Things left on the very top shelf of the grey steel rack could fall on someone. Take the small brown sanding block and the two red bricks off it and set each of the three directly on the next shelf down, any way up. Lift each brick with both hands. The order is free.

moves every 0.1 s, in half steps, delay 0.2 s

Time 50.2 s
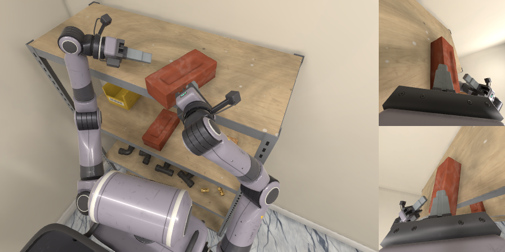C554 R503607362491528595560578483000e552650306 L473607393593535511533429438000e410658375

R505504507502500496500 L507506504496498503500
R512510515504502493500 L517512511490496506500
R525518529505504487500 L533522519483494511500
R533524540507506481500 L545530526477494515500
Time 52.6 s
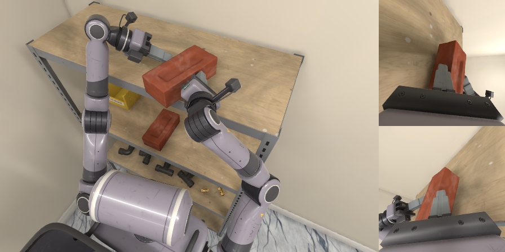C554 R509608373500522597573567485000e553652308 L488610395585552508549425457000e425646363

R470492457504480502500 L504482410496500491500e475524527
R470490437503474504500 L499482385494496490500e471520521
R468488423504472505500 L494484368494494490500
R467488420504470505500 L494484364495492488500
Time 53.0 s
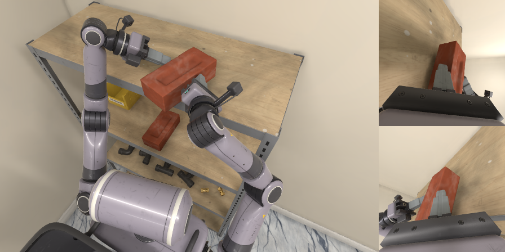C554 R508608368494522597573567489000e555652307 L486609390586550510550423459000e421649367

R466490422503470504500 L493484366493492487500
R466490422501470503500 L494486368493492487500
R465494423502472505500 L496492374493492487500e480478478
R469502425502474505500 L501500381495492488500e474478475
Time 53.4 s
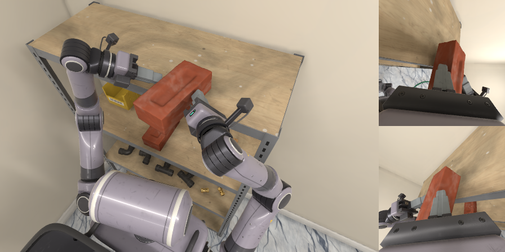C554 R506606350477523595573568501000e560653303 L482608368586548517551420468000e416650368

R475520435503478504500e530510486 L510518399494496490500e484490487
R485540447501484503500e541520485 L521538416496500491500e495504504
R497564462500490504500e555534486 L535564437495504493500
R506582471e562548485 L543582452495508493500
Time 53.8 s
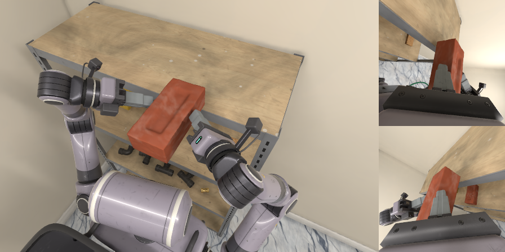C554 R505607333463523590572569512000e565653300 L478610347586546523551418475000e411647364

R509596478500498504500e560558488 L548594464495510493500
R511602483500502504500 L549598471497510494500
R509602487501502503500 L545598474497512496500
R508598493501500503500 L542592476
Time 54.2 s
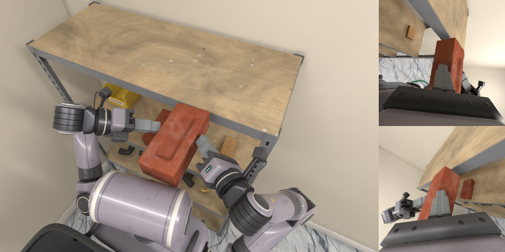C554 R510624326462524589571570512000e578662296 L483626339586546522550417477000e410653370

R507590513501500503500 L539580498498508495500
R507586539500502500500 L535574523500504496500
R500578565501504498500 L532566551502500496500e502564535
R496568581501506498500 L529560565504498497500
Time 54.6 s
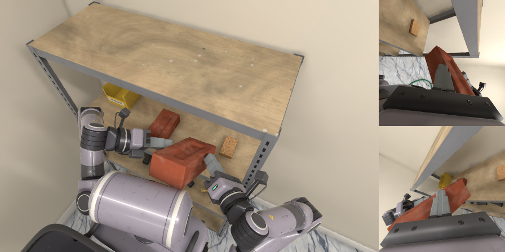C554 R516644325466524591570571508000e588676294 L489647339586548519551418476000e411663378

R493562591501506498500 L527552575504496497500
R490560598504504497500 L526550581505496498500
R488558602504504497500 L525548583505496498500
R488558602504504497500 L526548584505496498500
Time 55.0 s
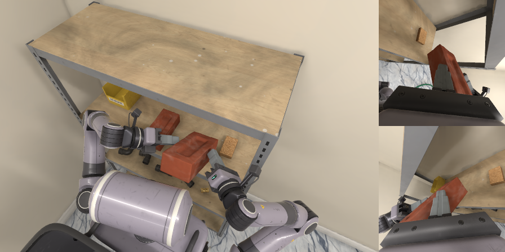C554 R520659340474525593573568502000e591689295 L493662354583550524555420475000e408676384

R486556601504502500500 L527546582505496498500
R484558600504502500500e475558535 L530546581505496498500
R483556597504502500500 L532548577506496497500
R481558594504500497500e468556535 L532548573506496497500
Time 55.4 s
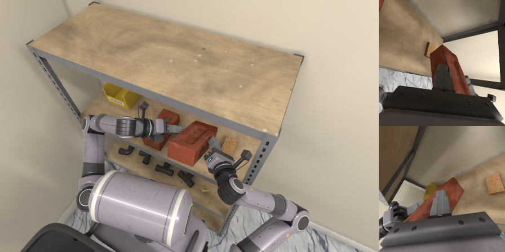C554 R522672360482525595575566497000e590700299 L495674374578553533561425475000e402688386

R480562582504498500500e470562527 L533552558505500496500
R480568564504496502500e477564515 L535556541504502493500
R481574542505494503500e488562496 L536564517
R483580525e497562480 L539570498
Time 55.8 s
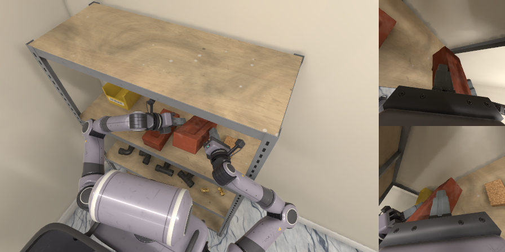C554 R524685379490525596577564492000e586712304 L497687394573555542566429477000e399696387

R485586512e500564469 L541574483
R483586507e500564466 L542576479
R481584506e495560466 L542574476
R478580507 L540570476
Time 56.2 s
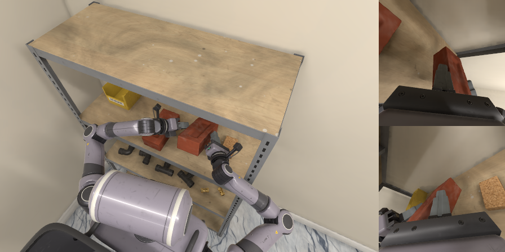C554 R528702385492525597577563491000e586724298 L500705400571555544568430477000e397706387

R477570506 L538558475
R473558504502488505500 L535546476
R469544507 L531534475497510489500
R467532508502490505500 L527530478496510491500
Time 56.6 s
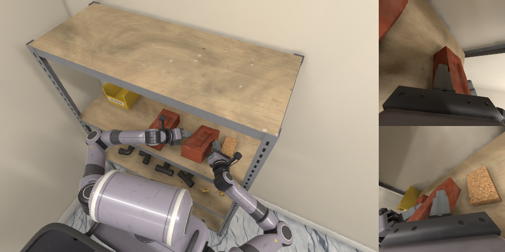C554 R531721386492525597577563490000e586734290 L503723401571555544568430477000e397716385

R472522506 L523518482496508491500
R477512501502492505500 L514510487497508494500
R489504499503492504500 L502506496497504496500
R503504495501496503500 L492508507499502497500
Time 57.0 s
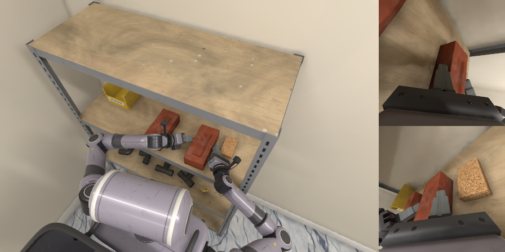C554 R532730386492527596577563489000e586738286 L504732401572555543567430477000e396720384

R513504493500498500500 L483508516500498500500
R521502495498502499500 L479502518
L487500511499498502500
R505498498
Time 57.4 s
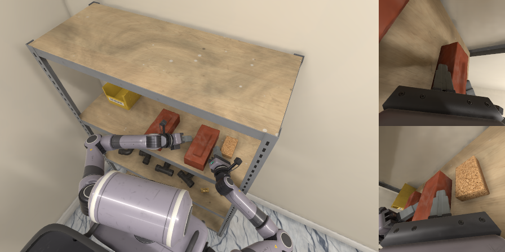C554 R533731385491526596577563490000e587738284 L503733402572554543567429477000e393720383

hold
hold
R500490496502504496500 L496488495
R500480491505512496500 L488474489
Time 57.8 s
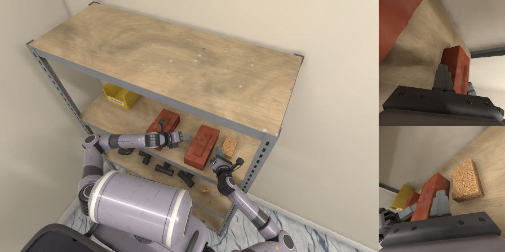C554 R535731385491527596577563489000e588738283 L501733404571555544568430478000e392720383

R499460484505522494500 L477452479
R499442475507532490540 L467432472500500500540
R499426468509540487540 L461418466500500500540
R499422463508544484540 L458410464500500500540
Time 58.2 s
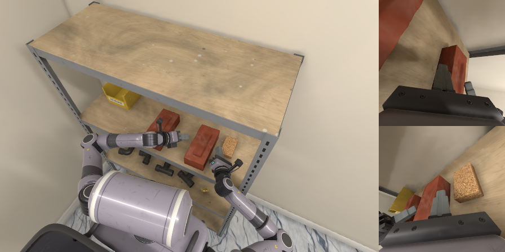C554 R535727383500525597578561485000e586738285 L499728401571555543567429478000e390717383

R500424462507544483540 L458414464500500500540
R500432466506540485540 L463422467500500500540
R499450475503530490540 L474444475500500500540
R499470484501518494540 L485464485500500500516
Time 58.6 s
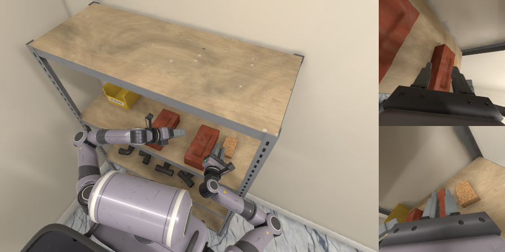C554 R535712376530517594577554466034e578736301 L490710394571555544567429478050e386708383

R499486493499510497521 L494482495
hold
R500500500 L500500500
hold
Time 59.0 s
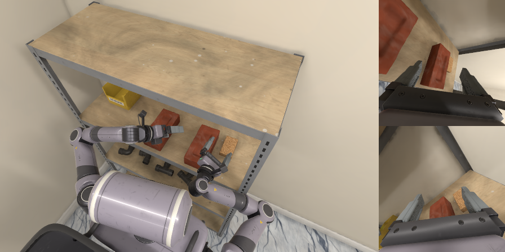C554 R535705372545514588574550455094e572731310 L486702390571555544567429478094e384704382

hold
hold
hold
hold
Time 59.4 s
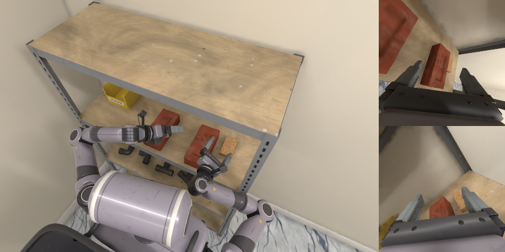C554 R535705372545514588574550454094e572731310 L486702390572555544567429478094e384704382

hold
hold
hold
hold
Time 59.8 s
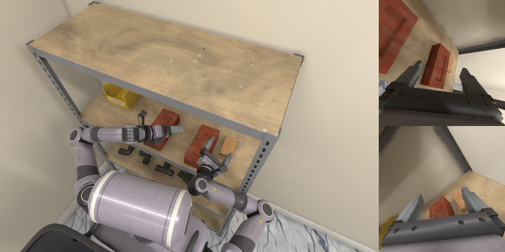C554 R535705372545514588574550454094e572731310 L486702390572555544567429478094e384704382

done
